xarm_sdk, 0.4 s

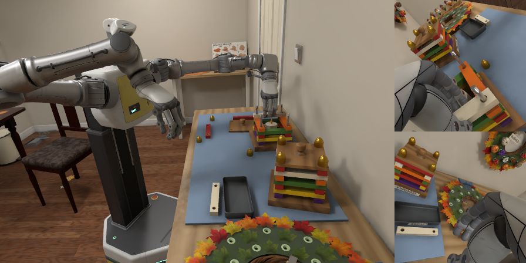R 544 -341 260, 0 0 -100, 98 -17 0, 30, tips 15 28 134, 25 73 135, 7 74 135, -11 74 132. L 688 199 129, 0 0 -100, -39 92 0, 21, tips 15 -30 134, 25 -67 136, 7 -67 135, -12 -66 131. Base. Camera 954 -881 558, -46 78 -42, 88 47 -8
right.set_servo_cartesian([543.6, -341.5, 260.4, 179.9, 0.1, 79.9])
right.set_gripper_position(243)
right.move_thumb(14.8, 27.6, 133.8)
right.move_index(24.9, 73.3, 135.5)
right.move_middle(6.6, 73.6, 135.5)
right.move_ring(-11.4, 74.3, 131.6)
left.set_servo_cartesian([688.3, 198.9, 128.8, 179.9, 0.0, -157.1])
left.set_gripper_position(171)
left.move_thumb(15.1, -30.0, 134.4)
left.move_index(24.7, -67.0, 135.6)
left.move_middle(6.9, -66.9, 135.3)
left.move_ring(-11.6, -65.8, 131.2)
base.move(0.0, 0.0, 0.0)

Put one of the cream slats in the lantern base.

right.set_servo_cartesian([544.1, -341.5, 260.1, 179.9, 0.1, 80.0])
right.set_gripper_position(246)
right.move_thumb(14.7, 27.7, 133.8)
right.move_index(24.9, 73.2, 135.5)
left.set_servo_cartesian([688.3, 199.3, 127.9, 179.9, 0.0, -157.1])
left.set_gripper_position(203)
left.move_thumb(15.0, -28.0, 134.3)
left.move_index(25.0, -70.0, 135.6)
left.move_middle(6.9, -69.6, 135.4)
left.move_ring(-11.6, -69.6, 131.4)
